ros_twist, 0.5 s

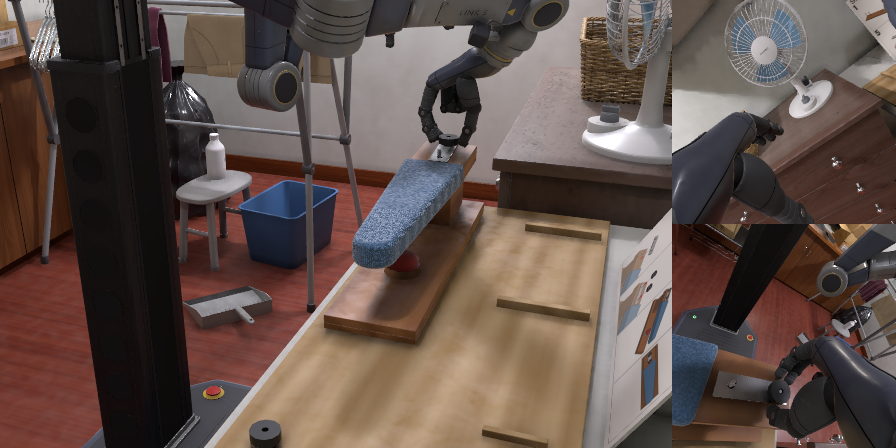R 462 37 145, 0 0 -100, -95 31 0, 32, tips 15 23 124, 24 70 125, 7 70 125, -10 40 66, -22 39 59. L 323 357 243, 34 0 -94, -94 0 -34, 96, tips 15 12 123, 21 -106 124, 4 -106 125, -13 -107 122, -28 -104 102. Base. Camera 705 -1077 477, -33 86 -39, 93 36 -1

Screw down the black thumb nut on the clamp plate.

right_twist: {linear: {x: -0.001, y: 0.001, z: -0.003}, angular: {x: 0.00, y: 0.00, z: -0.02}}
right_gripper: {position: 0.019}
right_thumb: {thumb_x: 0.000, thumb_y: 0.013, thumb_z: 0.000}
right_index: {index_x: 0.000, index_y: -0.018, index_z: 0.000}
right_middle: {middle_x: 0.001, middle_y: -0.015, middle_z: 0.000}
right_ring: {ring_x: 0.000, ring_y: 0.000, ring_z: 0.000}
right_little: {little_x: 0.000, little_y: 0.000, little_z: 0.000}
left_twist: {linear: {x: 0.000, y: 0.001, z: 0.000}, angular: {x: 0.00, y: 0.00, z: 0.00}}
left_gripper: {position: 0.096}
left_thumb: {thumb_x: 0.000, thumb_y: 0.000, thumb_z: 0.000}
left_index: {index_x: 0.000, index_y: 0.000, index_z: 0.000}
left_middle: {middle_x: 0.000, middle_y: 0.000, middle_z: 0.000}
left_ring: {ring_x: 0.000, ring_y: 0.000, ring_z: 0.000}
left_little: {little_x: 0.000, little_y: 0.000, little_z: 0.000}
cmd_vel: {linear: {x: 0.000, y: 0.000}, angular: {z: 0.000}}
